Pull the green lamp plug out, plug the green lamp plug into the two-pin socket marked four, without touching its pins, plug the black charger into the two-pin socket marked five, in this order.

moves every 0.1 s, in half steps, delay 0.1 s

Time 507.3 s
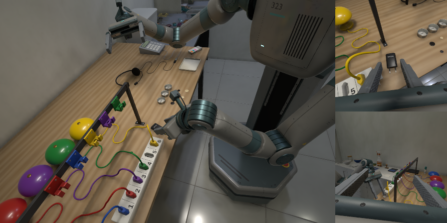C547 R452575409516507402402514485128e505618506 L477642360447572546565500576052e580645329

L476532522
L486522514
L494514508
L498506503
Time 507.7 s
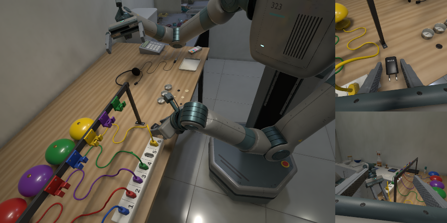C547 R452575409516507402402514485128e505618506 L472648363447572545564500576052e579645333

hold
hold
L503498499502500501460
L503498499502500501460
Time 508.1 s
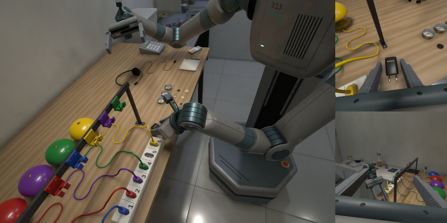C547 R452575409516507402402514485128e505618506 L472648364447572545564500577052e579645333

L503498499500500500460
L503498499499500502490
L503498499499500502490
L503498499500500500490
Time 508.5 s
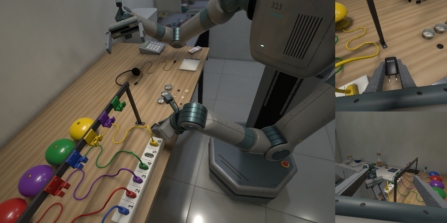C547 R452575409516507402402514485128e505618506 L472648364447572545564500577034e579646333

Le496498492
hold
hold
hold
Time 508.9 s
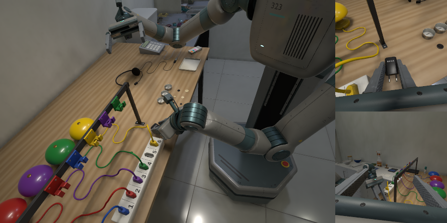C547 R452575409516507402402514485128e505618506 L472648364447572545564500577034e579646333

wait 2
L505488503500502500500
L508478510500508500500
L518472524500518500500
L528476533500530500500
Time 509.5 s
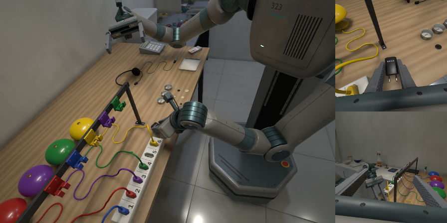C547 R452575409516507402402514485128e505618506 L472647365448572546566500575034e579645332

L538484540500538500500
L544490539500542500500
L546496536500542500500
L543502529502542501500e492488476
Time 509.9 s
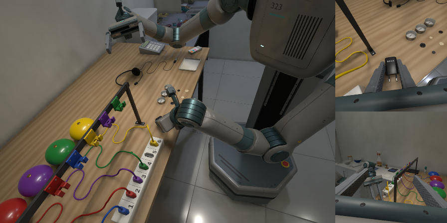C547 R452575409516507402402514485128e505618506 L478644371458572555580500560034e576643330

L536508522502538501500e492484461
L526512515502534501500e490480450
L517516507500524500500e494484459
L509518501e497492476
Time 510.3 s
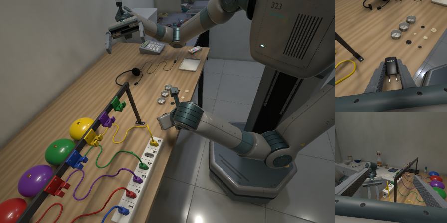C547 R452575409516507402402514485128e505618506 L483646375471572563591500542034e576641325

L504512501
hold
hold
L503500499
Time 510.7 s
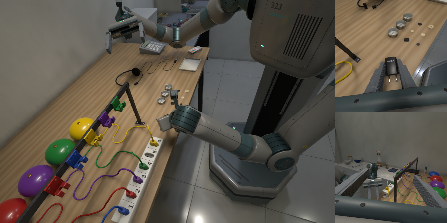C547 R452575409516507402402514485128e505618506 L484648375473572564592500538034e575641322

hold
hold
L503498499500500500518
hold
hold
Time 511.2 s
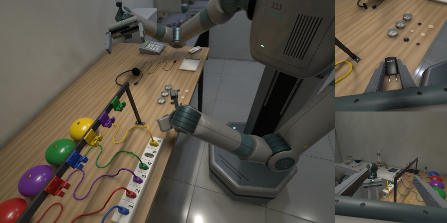C547 R452575409516507402402514485128e505618506 L484648375473572564592500539036e576641322

hold
R509508494503500502491 L504488498
R518530483509498504500 L504474493
R534560467522494507481 L509452489
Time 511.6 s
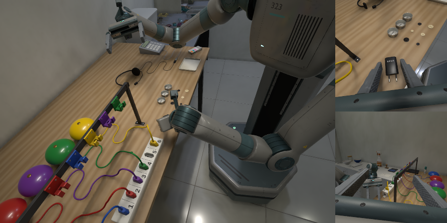C547 R452576409516507402402514485119e505618506 L484648375473572564592500539052e576641322

R548588453531492511500 L518434488
R558608445536488515481 L539430500502500501503
R563618441539486517500 L566440523e511498473
R563622441539484517483 L593454548e528512480
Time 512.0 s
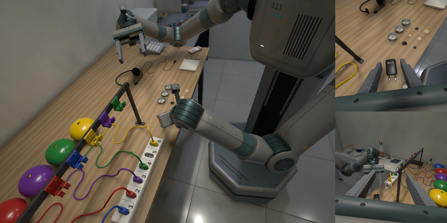C547 R458588402519522404402511483080e506617508 L486639373473572564592500539055e574639320

R562622443538482518500 L611464565
R561622445534482518493 L622468573501502498504
R560622446532480517500 L625470576
R560620446529480517500 L615472570
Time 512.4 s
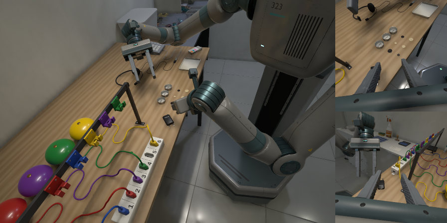C547 R468609392525543413403506475056e504616508 L502633382472572564592501539059e579642319

R559622448528480516500e485526458 L595476559
R554612452523484516500 L567482540
R546592461520486513500 L539490524
R531564475513490509500
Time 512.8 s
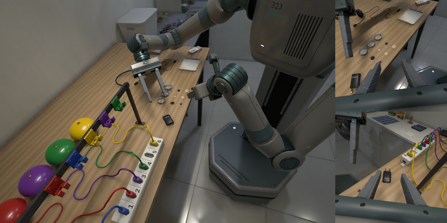C547 R478629384529558424406502465056e501619502 L518629392473572564592500539059e584646325

R518534488508494506500
hold
hold
R503498499
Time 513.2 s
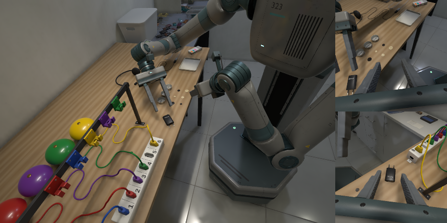C547 R481638381530564429408501461056e500621498 L520628393473572565592500538059e584647325

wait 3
R504496498
R506496499
hold
hold
